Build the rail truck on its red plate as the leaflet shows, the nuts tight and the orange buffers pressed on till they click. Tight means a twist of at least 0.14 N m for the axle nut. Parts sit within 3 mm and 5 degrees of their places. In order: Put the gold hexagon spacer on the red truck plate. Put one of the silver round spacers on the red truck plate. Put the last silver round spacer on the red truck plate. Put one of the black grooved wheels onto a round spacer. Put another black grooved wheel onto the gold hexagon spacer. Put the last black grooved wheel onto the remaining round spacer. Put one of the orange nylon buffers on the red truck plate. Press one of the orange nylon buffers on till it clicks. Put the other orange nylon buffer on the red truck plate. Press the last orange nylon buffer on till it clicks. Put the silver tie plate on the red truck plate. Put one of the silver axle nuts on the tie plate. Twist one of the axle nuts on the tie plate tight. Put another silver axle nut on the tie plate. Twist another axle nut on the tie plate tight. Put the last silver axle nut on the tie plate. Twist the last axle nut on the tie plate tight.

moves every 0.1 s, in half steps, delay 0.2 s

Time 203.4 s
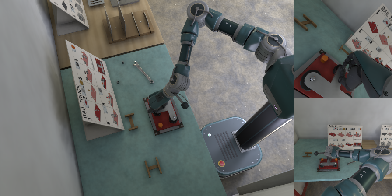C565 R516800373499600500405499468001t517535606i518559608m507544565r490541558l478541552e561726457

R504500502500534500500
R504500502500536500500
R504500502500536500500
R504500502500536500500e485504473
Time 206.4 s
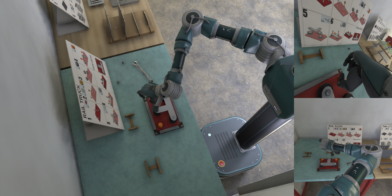C565 R500795388496600498419498558013t516528607i517567608m507543572r490540562l478539556e556727448

R433516563498534504500r500500502l501500502
R433516561498532504500e491510480
R433516561496532504500l500500502e491508478
R433516561496534504500e489512471
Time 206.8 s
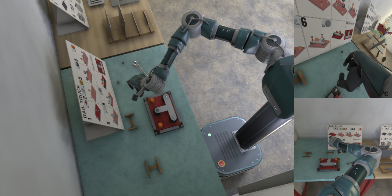C565 R487798400494600497434499575013t517528606i517567608m507544574r490541565l479539558e556730447

R435520559498534504500l500500501
R444526551498534504500
R458530540498530504500
R475530523498518504500
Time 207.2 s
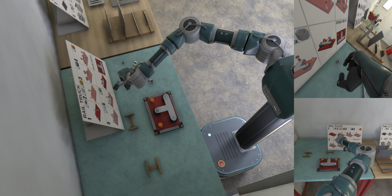C565 R470804415491600496457500590013t517528606i517567608m507544574r490541566l478539560e552734438

R490526510
R500514504
hold
R504498498
